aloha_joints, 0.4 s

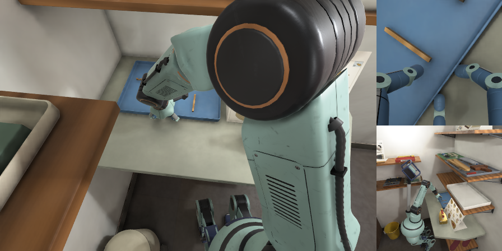R joints -34 24 107 -43 31 -97, 462 247 27, 36 -7 -93, -90 23 -37, 52, tips 0 -34 146, 29 17 146, -29 17 146. Torso joints 162. Base. Head -7 59. Camera 48 202 597, 51 -6 -86, -11 -99 0
[-0.594, 0.415, 1.866, -0.758, 0.546, -1.699, 0.37, 0.000, -0.034, 0.146, 0.029, 0.017, 0.146, -0.029, 0.017, 0.146, 0.162, 0.000, 0.000, 0.000, -0.114, 1.029]

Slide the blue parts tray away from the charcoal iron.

[-0.580, 0.436, 1.836, -0.833, 0.547, -1.651, 0.35, 0.000, -0.033, 0.147, 0.030, 0.016, 0.147, -0.029, 0.015, 0.146, 0.162, 0.000, 0.000, 0.000, -0.114, 1.028]
